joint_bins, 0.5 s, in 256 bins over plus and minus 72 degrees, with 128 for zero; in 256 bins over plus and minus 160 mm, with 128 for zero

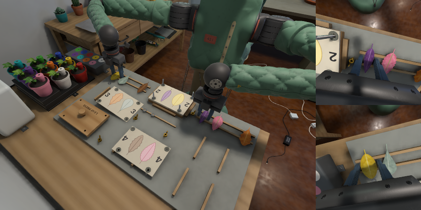R joints 101 89 -96 136 93 -93 58, 491 -446 30, 0 0 -100, 19 98 0, 50. L joints 104 37 -100 125 97 -82 76, 585 45 30, 0 0 -100, 19 98 0, 33. Torso joints 456. Camera 1068 39 598, -60 -26 -75, -40 92 0

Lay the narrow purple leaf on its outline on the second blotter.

128 128 128 128 128 128 128 99 128 128 128 128 128 128 129 62 128
